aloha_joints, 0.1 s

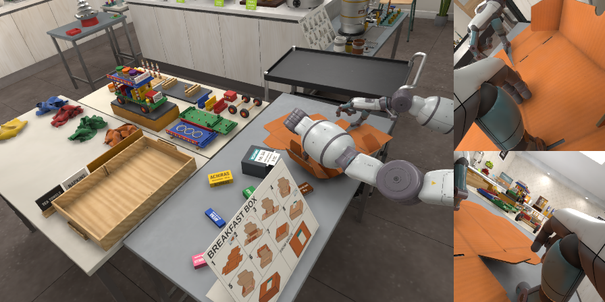R joints 55 28 -20 87 43 -35 -8, 915 -221 39, 51 20 -84, 78 30 55, 40, tips 22 17 145, 22 99 147, 8 54 93. L joints 92 11 -48 38 84 -82 -89, 914 50 23, 10 -4 -99, 20 98 -2, 77, tips 21 -7 153, 29 -105 154, 6 -105 155. Torso joints 439. Base. Camera 383 1022 959, 58 -50 -64, -72 -69 -11
[1.609, 0.190, -0.843, 0.663, 1.475, -1.436, -1.545, 0.65, 0.021, -0.007, 0.153, 0.029, -0.105, 0.154, 0.006, -0.105, 0.155, 0.956, 0.488, -0.351, 1.515, 0.742, -0.603, -0.139, 0.33, 0.022, 0.017, 0.145, 0.022, 0.099, 0.147, 0.008, 0.054, 0.093, 0.439, 0.000, 0.000, 0.000]

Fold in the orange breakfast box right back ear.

[1.606, 0.172, -0.849, 0.614, 1.468, -1.420, -1.580, 0.52, 0.021, -0.012, 0.153, 0.030, -0.105, 0.154, 0.006, -0.105, 0.155, 0.966, 0.485, -0.356, 1.498, 0.750, -0.598, -0.147, 0.33, 0.023, 0.017, 0.145, 0.022, 0.099, 0.146, 0.008, 0.054, 0.094, 0.438, 0.000, 0.000, 0.001]
